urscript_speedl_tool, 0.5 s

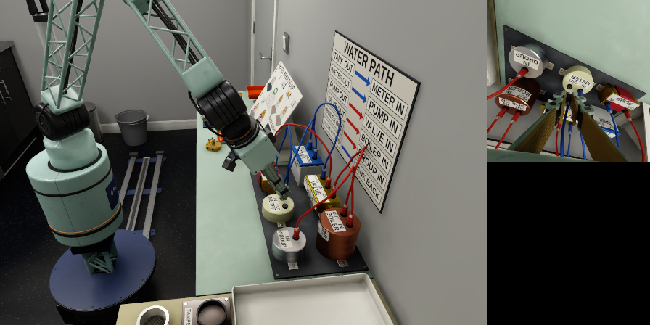R 108 589 754, 46 86 21, -42 0 91, 13. Camera 701, 0 55 84, 100 0 0

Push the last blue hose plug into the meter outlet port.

speedl(in_tool([0.012, -0.001, 0.020, 0.01, -0.03, -0.05]), a=5)
rq_move(255)
